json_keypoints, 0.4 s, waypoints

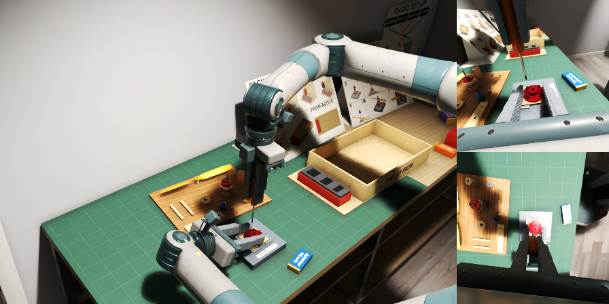R 553 -123 164, -1 0 -100, -79 62 1, 17. L 547 -113 48, -47 -80 -37, -86 51 0, 45. Base. Camera 392 681 835, 23 -80 -56, -95 -31 5
{"right": {"points": [554.2, -122.8, 284.2, 567.6, -134.4, 164.0, 538.4, -111.3, 164.3]}, "left": {"points": [603.8, -16.7, 92.4, 519.1, -96.1, 48.0, 574.7, -129.0, 47.9]}, "base": [0.0, 0.0, 0.000]}

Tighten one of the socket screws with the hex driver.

{"right": {"points": [562.0, -112.4, 265.5, 569.3, -118.6, 145.5, 553.6, -106.2, 145.5]}, "left": {"points": [603.6, -16.6, 91.3, 518.9, -96.0, 46.8, 574.5, -128.9, 46.6]}, "base": [0.0, 0.0, 0.001]}
